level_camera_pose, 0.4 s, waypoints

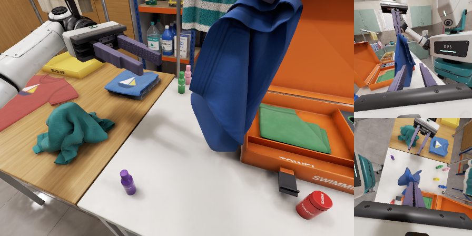R 118 16 266, -26 95 18, 27 -11 96, 3. L -60 135 315, 83 14 -55, -55 0 -83, 45. Base. Head -5 42. Camera 1177, 0 67 74, 100 0 0
R529504317474595518527489596003 L485534329583514445445500417045 B500500500 E500500

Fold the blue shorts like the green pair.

R529504316474595518527489596000
